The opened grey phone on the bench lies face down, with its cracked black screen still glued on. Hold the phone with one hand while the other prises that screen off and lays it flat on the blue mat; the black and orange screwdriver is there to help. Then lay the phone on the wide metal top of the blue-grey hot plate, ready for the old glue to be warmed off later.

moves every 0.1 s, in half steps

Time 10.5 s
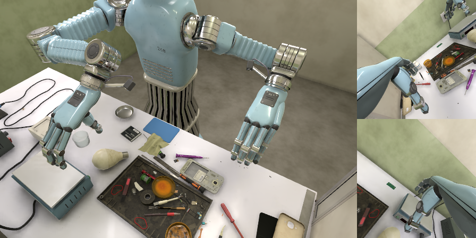C546 R433622340500600500448500415108t516523626i525655627m507655627r489656622l472656603e393590418 L547621345500600500552500585108t516477626i525345627m506345627r489344622l472344603e599613432

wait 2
Lr500512503l500503502
Lr499547501l502530515
Li501500500r500579478l507571508
Lr501575450l509587473
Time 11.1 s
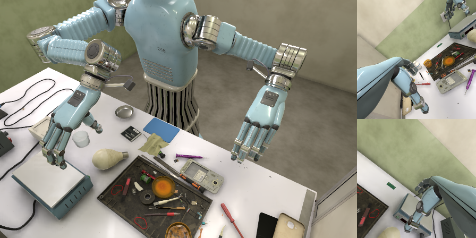C546 R433622340500600500448500415108t516523626i525655627m507655627r489656622l472656603e393590418 L547621345500600500552500585108t516477626i525345627m506345627r488393622l475378618e599613432

Lr501544452l504560448
Lr501513476l502524457
Lr501503492l501503481
Lr501501497l502500497
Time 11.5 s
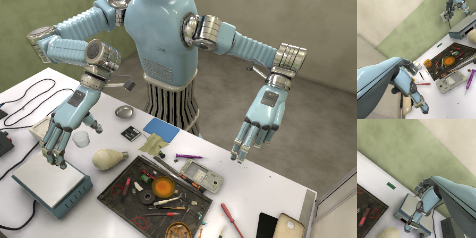C546 R433622340500600500448500415108t516523626i525655627m507655627r489656622l472656603e393590418 L547621345500600500552500585108t516477627i526345627m506345627r490436576l479440569e599613432

Ll502500497
Lr500500497l501500497
Lr500500498
Rr500488503l500497502 Ll501500497
Rr499453501l502470515
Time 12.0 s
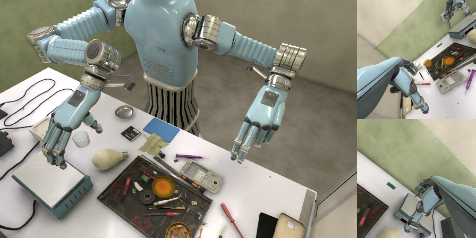C546 R433621340500600500448500415108t516523626i525655627m507655627r489649624l472653605e393590418 L547621345500600500552500585108t516477626i526345627m506345627r490437572l479440564e599613432

Ri501500500r500421478l507429508
Rr501425450l509413473
Rr501456452l505440449
Rr501487476l502476457
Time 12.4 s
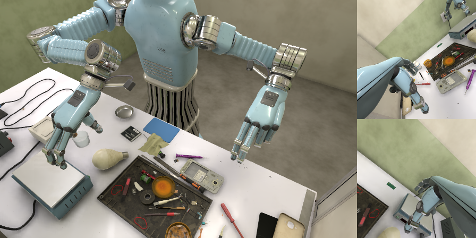C546 R433621340500600500448500415108t516522627i526655627m507655627r489565577l479562577e393590418 L547621345500600500552500585108t516477626i526345627m506345627r490437572l479440563e599613432

Rr501497492l501496481
Rr501499497l502500496
Rl502500497
Rt500501500i500499500m500499500r500500497l501501495 Lt500499500i500501500m500501500
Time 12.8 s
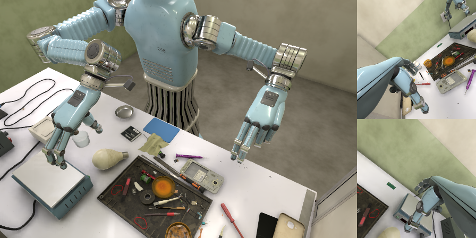C546 R433621340500600500448500415108t516523626i526655627m507655627r490563573l479560567e393590418 L547621345500600500552500585108t516477626i526345627m506345627r490437572l479440563e599613432

Rt500508502i500488500m500488500r500500498 L496512493500498500500t500492502i500512500m500512500
Rt500510502 L489532477500494500500t500490502
Rt500510500i500488500m500488500l501500499 L484548465500490500500t500490500i500512500m500512500
Rt500511499i500488500m500488500 L483554460500488500500t500489499i500512500m500512500
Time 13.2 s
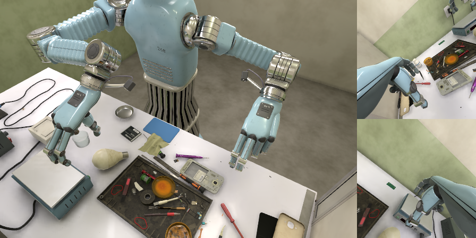C546 R433622340500600500448500415091t516534628i526641627m506642627r490563571l479561563e393590418 L545629340500600501548499588091t516466628i526359627m506358627r490437572l479440563e598615430

Rt500511499i500488500m500488500 L482556462499488499500t500489499i500512500m500512500
Rt500507500i500488500m500488500 L482556462499488499500t500493500i500512500m500512500
Rt500505499i500488500m500488500 L483552463499488501500t500495499i500512500m500512500
Rt500505499i500488500m500488500 L484546468499490501500t500495499i500512500m500512500
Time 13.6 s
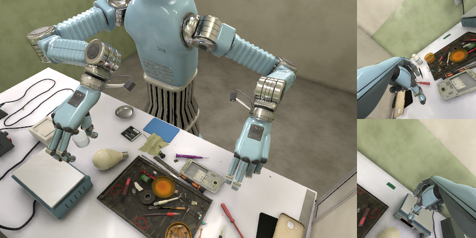C546 R433622340500600500448500415067t516542628i526625627m506626627r490563571l479561563e393590418 L541641331500600501540499592067t516458628i526375627m506374627r490437572l479440563e596618425

Rt500508500i500488500m500488500 L489530480497494500500t500491500i500512500m500512500
Rt500511500i500495500m500495500 L494512492t500489500i500512500m500512500
Rt500511500i500495500m500495500 L499502499500498500500t500489500i500511500m500511500
Rt500511499 Lt500488499i500505500m500505500
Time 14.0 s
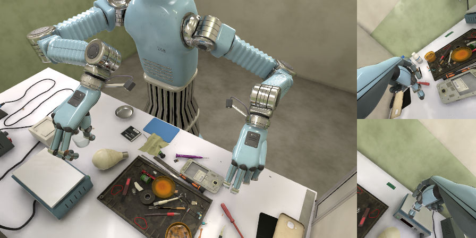C546 R433622340500600500448500415047t516554628i526616627m506617627r490563571l479561563e393590418 L540644329500600500538500593040t516446628i526389627m506389627r490437572l479440563e595620423

Rt500511499 Lt500489499i500503500m500504500
Rt500503500i500496500m500497500r500500499l501500498 Lt500489499
Rt500505500i500499500m500499500r500500501l501500500 Lt500498500m500501500
Rt500505500i499497500m500497500r500500499l501500499 Lt500496500i499504499m500504499r500500498l501500498
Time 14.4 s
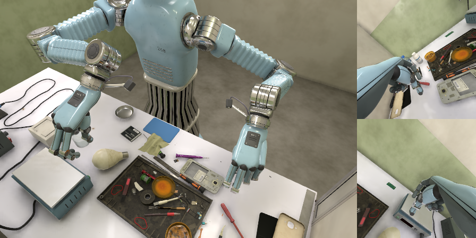C546 R433622340500600500448500415036t516561627i526613627m506614627r491563571l479561563e393590418 L540644329500600500538500593029t516436627i526391627m506391627r490437572l479440563e595620423

Rt500500499i500502500m500501500 Lt500496499i500501500m501500500r500500499l501500499
R499498501t500500499i500500499m500499500r499500500l501500500 Lt500496499r500500501
R500496503t500500499i500502500m500502500r500500501 Lt500496501r500500501
R500492503t500501500i500501500e497476503 Li500499500m500499500e500498503
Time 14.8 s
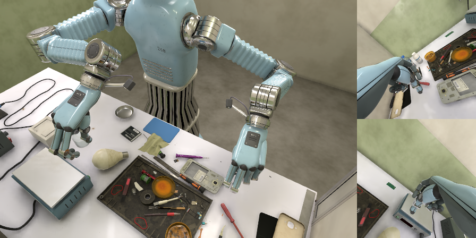C546 R433621341500600500448500415033t516564627i525614627m506614627r491563571l479561563e393590418 L540644329500600500538500593023t516431627i526392627m507391627r491437571l479440563e595620423

R500486500e497462506 L501500501e499494504
R500482500e500462506 Le497492506
R500480503e501462507 L499502501e497492506
R499476501e501458507 Le497490506
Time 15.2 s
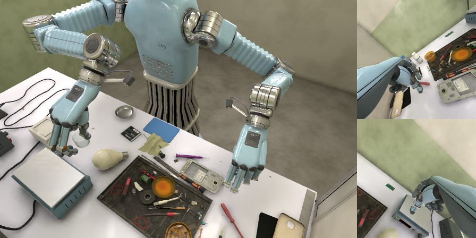C546 R433617341500600500448500415035t516564627i525614627m506615627r491563571l479561563e393581420 L540644329500600500538500593023t516430628i526391627m507391627r491437571l479440563e595619424

R500472500e503456508 Le499486507
R500470500e504454510 Le497486508
R500464500e504450510 Le494484508
R500462503e504448510 Le494484508
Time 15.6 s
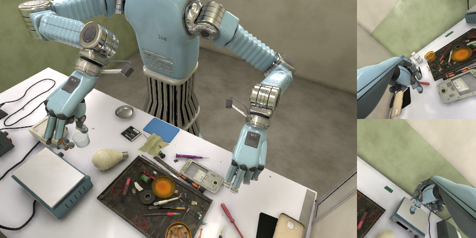C546 R433610340500600500448500415035t516564627i525614627m506615627r491563571l479561563e394571422 L540644329500600500538500593023t516431628i526391627m507391627r491437571l479440563e594615426

R500460503e504446510 Le494482508
R499460501e506446511 Le493482510
R500458500e507444510 Le492480511
R500458500e507444510 Le492478511
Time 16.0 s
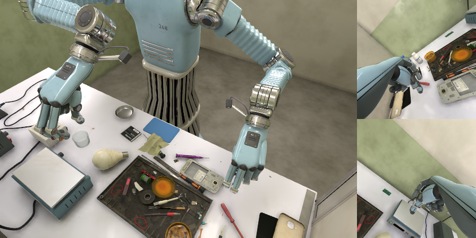C546 R433601341500600500448500415035t516564627i525614627m506615627r491563571l479561563e396559424 L540644329500600500538500593023t516431628i526391627m507391627r491437571l479440563e592611427

R499456501e507444510 L501502501e492478511
R499454501e506444508 Le490478510
R499456501e506446508 Le490478510
R500456500e507446507 Le489478509
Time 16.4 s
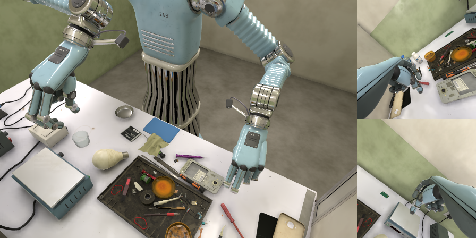C546 R433591341500600500448500415035t516564627i525614627m506615627r491563571l479561563e397547426 L540644329500600500538500593023t516431628i526391627m507391627r491437571l479440563e590606430

R500456500e507446507 L500498500e489478509
R500458500e507448507 Le490476507
R500460500e506452506 Le490476507
R500462500e506452506 Le490476507
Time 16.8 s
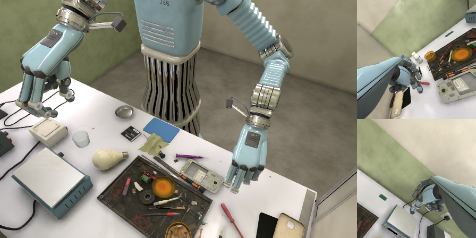C546 R433582340500600500448500415035t516564627i525614627m506615627r491563571l479561563e399535427 L540644329500600500538500593023t516431628i526391627m507391627r491437571l479440563e588601431

R500466503e506454506 L499498501e489476506
R500468503e504458504 Le489478506
R500470500e504464504 Le490482504
R500474500e503468503 Le494484503
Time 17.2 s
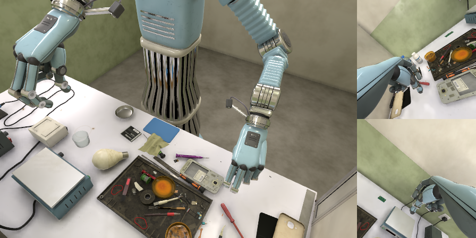C546 R433575340500600500448500415035t516564627i525614627m506615627r491563571l479561563e400526428 L540644329500600500538500593023t516431628i526391627m507391627r491437571l479440563e586596432

R500478500e503472503 Le494486503
R499480501e504474501
R499484501e501480501 L500496500e496490501
R499490501e503486500
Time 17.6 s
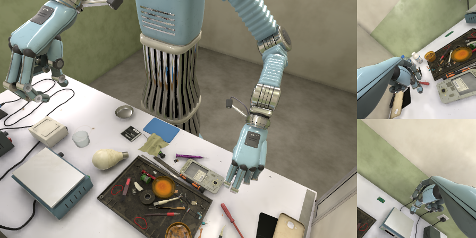C546 R433572340500600500448500415035t516564627i525614627m506615627r491563571l479561563e400521429 L540644329500600500538500593023t516431628i526391627m507391627r491437571l479440563e585594432

Re501488501
hold
hold
R500498500
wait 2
R501500501
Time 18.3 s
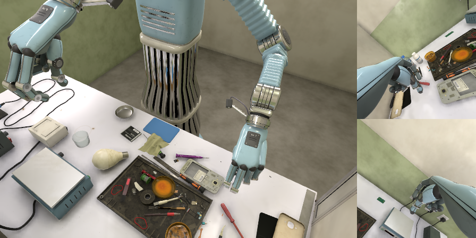C546 R433572340500600500448500415035t516564627i525614627m506615627r491563571l479561563e401519429 L540644329500600500538500593023t516431628i526391627m507391627r491437571l479440563e584593432

R511512503501502490500
R528534506504504476500e501514496
R548556511507508462500e500524494
R569574518513514445500e500534494
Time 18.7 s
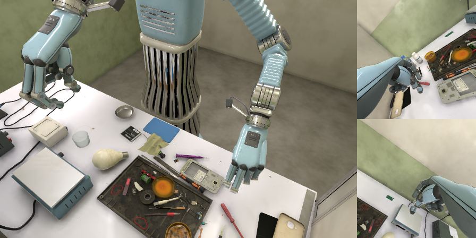C546 R440579342516599503446512417035t516564627i525614627m506615627r491563571l479561563e401523428 L540644329500600500538500593023t516431628i526391627m507391627r491437571l479440563e585593432

R592584524517522429500e503544492
R612588532522530415500e501554493
R630582539530542402500e503560494
R641566542539554392500e506566497
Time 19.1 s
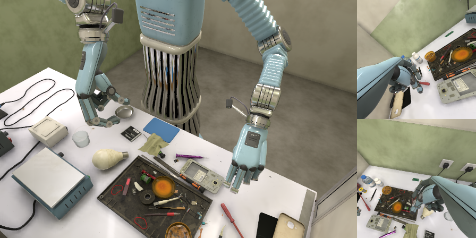C546 R466596349572569507450558436035t516564627i525615627m506615627r491563571l480561563e402534426 L540644329500600500538500593023t516431628i526391627m507391627r491437571l479440563e585594432

R644548542552566385500e510576499
R640526532566576383500e513584504
R626510521579584381500e516586507
R605498503590590381500e517586511
